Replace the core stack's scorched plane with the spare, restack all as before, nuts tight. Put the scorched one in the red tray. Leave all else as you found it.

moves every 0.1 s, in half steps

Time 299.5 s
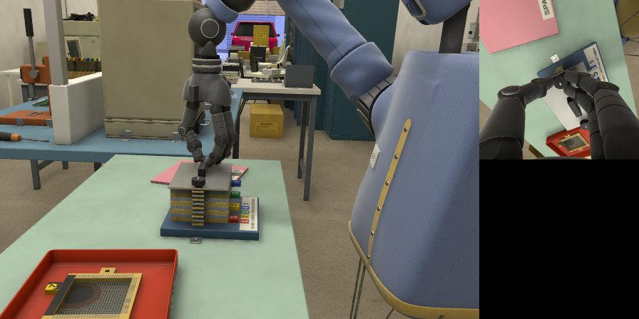C517 R486564469500600500583500444018t500479677i515519678m485520678e517442570

Rt500521490i500484493m500484493
R502500498500502500500t500521490m500483493
R502498498500516500500t500521490i500484494m500482493
R504498500500536500500t500523489i500483493m500481492e500504504
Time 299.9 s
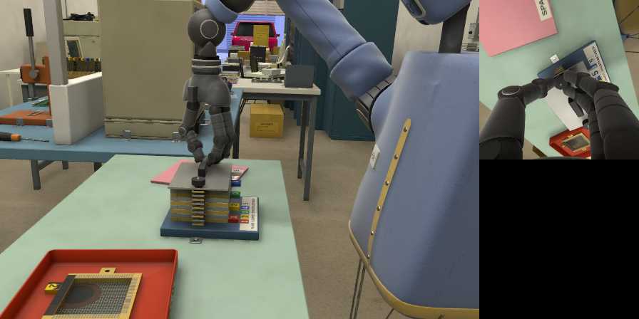C517 R486564469500600500578500438014t500481675i515517677m485518677e517443570

R504498500500558500500t500524488i500483493m500480492
R504498500502572500500
R502498500502566500500e492508505
R502498498500550502500t500520491i500487495m500482493
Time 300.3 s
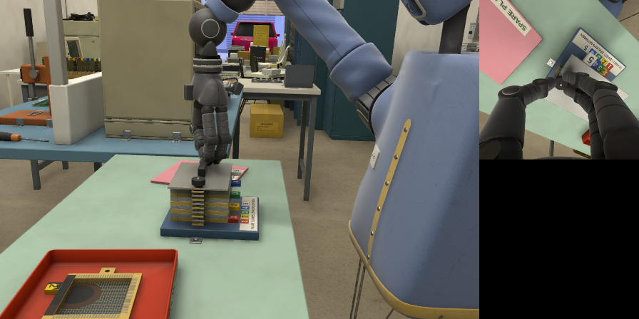C517 R487564469500600500544499410011t500483674i515515677m485519678e516444572

R500500496502530500500t500521490i500486494m500480492
R500500496m500479491
Rt500520491
Rt500519491
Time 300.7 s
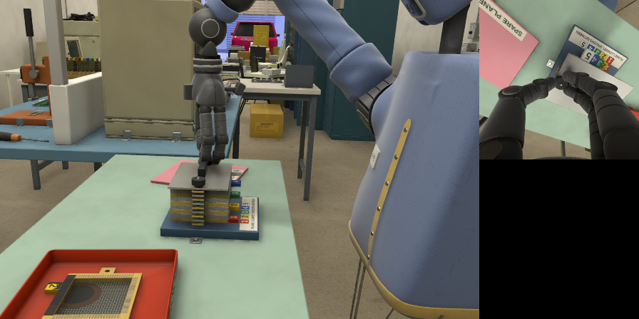C517 R487564469500600500536499407011t500483675i515515677m485519678e516445572

R500500496502508500500
R502500496502540500500
R502500496502568500500t500518492i500488495m500480492e494504499
R500500496502556500500
